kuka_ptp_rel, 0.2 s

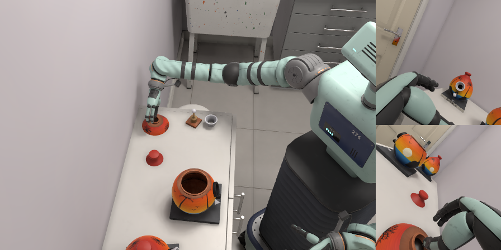R joints 22 52 23 53 124 -98 -49, 481 -544 61, 25 24 -94, 70 63 35, 32, tips 13 17 105, 18 61 105, 4 61 105. L joints -19 11 -11 141 34 -38 70, 375 131 147, 50 -83 -26, -87 -48 -11, 81, tips 13 10 103, 18 -89 104, 3 -89 105. Torso joints 244. Base. Camera 827 334 1188, -31 -54 -78, -87 50 0

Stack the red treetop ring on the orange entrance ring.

R: PTP_REL {A1 0.19, A2 -0.05, A3 -0.04, A4 -0.44, A5 -0.05, A6 -0.02, A7 -0.31}
L: PTP_REL {A1 -0.03, A2 -0.05, A3 -0.05, A4 0.03, A5 -0.06, A6 -0.02, A7 -0.02}
